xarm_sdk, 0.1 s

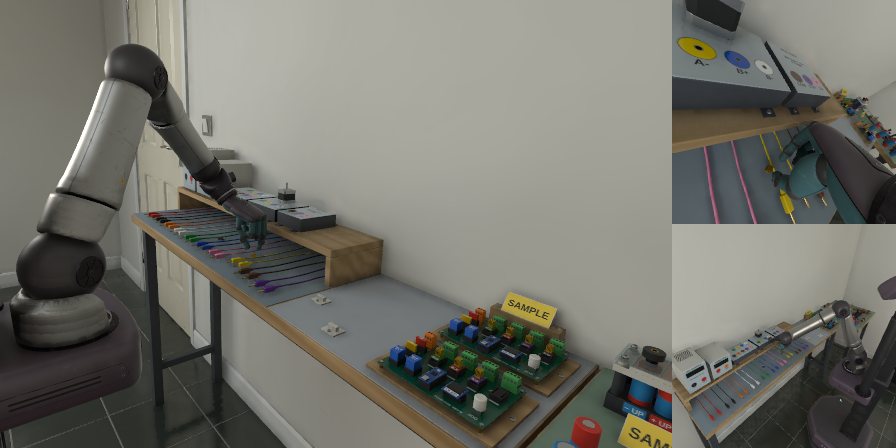R 514 207 38, 4 -4 -100, 65 -76 6, 6, tips 15 31 124, 15 62 125, 7 43 75, -10 40 66, -21 39 60. Base. Camera -24 -720 375, 65 72 -24, 75 -66 6
arm.set_servo_cartesian([513.6, 207.3, 38.4, 176.6, -0.2, 40.5])
arm.set_gripper_position(57)
arm.move_thumb(14.8, 31.3, 124.2)
arm.move_index(15.5, 62.0, 125.4)
arm.move_middle(6.7, 43.5, 74.8)
arm.move_ring(-9.5, 40.1, 65.6)
arm.move_little(-20.9, 38.9, 59.8)
base.move(0.0, 0.0, 0.0)

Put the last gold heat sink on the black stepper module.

arm.set_servo_cartesian([514.9, 208.9, 31.7, 176.6, -0.2, 40.0])
arm.set_gripper_position(56)
arm.move_thumb(14.7, 31.7, 124.3)
arm.move_index(14.7, 62.0, 125.7)
arm.move_middle(6.6, 43.4, 74.8)
arm.move_ring(-9.6, 40.6, 64.8)
arm.move_little(-20.7, 38.9, 59.9)
base.move(0.2, 0.0, 0.0)
